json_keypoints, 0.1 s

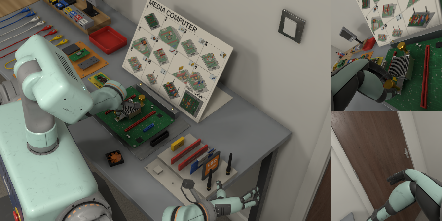R 440 -177 256, 72 60 -34, 67 -74 11, 81, tips 13 -10 103, 18 89 104, 3 90 105. L 353 385 65, 0 1 -100, -40 -92 -1, 17, tips 12 -24 104, 17 -54 104, 3 -54 105. Base. Camera -85 -733 1306, 34 61 -72, 88 -48 1
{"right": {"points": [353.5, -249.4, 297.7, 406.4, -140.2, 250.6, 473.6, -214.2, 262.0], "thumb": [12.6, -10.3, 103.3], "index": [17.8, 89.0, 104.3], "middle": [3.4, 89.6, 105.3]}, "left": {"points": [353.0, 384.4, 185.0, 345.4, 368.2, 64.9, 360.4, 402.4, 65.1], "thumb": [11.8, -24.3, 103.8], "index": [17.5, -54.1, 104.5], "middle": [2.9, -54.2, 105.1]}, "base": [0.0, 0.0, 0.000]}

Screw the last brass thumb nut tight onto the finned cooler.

{"right": {"points": [353.0, -249.5, 298.1, 405.9, -140.3, 251.1, 473.1, -214.3, 262.5]}, "left": {"points": [351.2, 386.5, 185.8, 342.6, 379.5, 65.8, 359.6, 393.5, 65.8], "thumb": [12.1, -32.0, 102.4], "index": [17.3, -50.4, 103.6], "middle": [3.7, -50.2, 104.2]}}
